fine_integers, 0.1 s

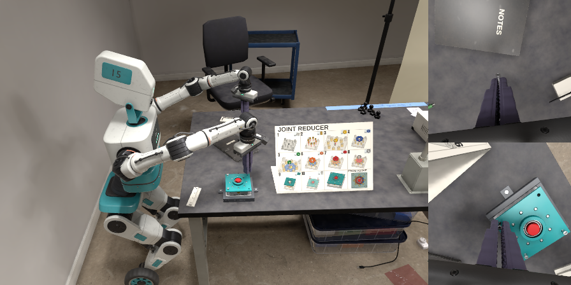R 573 -198 86, 0 0 -100, -74 -67 0, 7. L 604 207 120, 0 0 -100, -78 63 0, 3. Base. Camera 451 -1253 990, -2 82 -57, 100 -2 -6
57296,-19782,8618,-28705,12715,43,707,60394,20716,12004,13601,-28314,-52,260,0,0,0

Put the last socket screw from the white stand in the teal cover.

57332,-19827,8306,-28709,12727,0,0,60378,20720,12011,13597,-28316,-50,4,-10,-4,-4
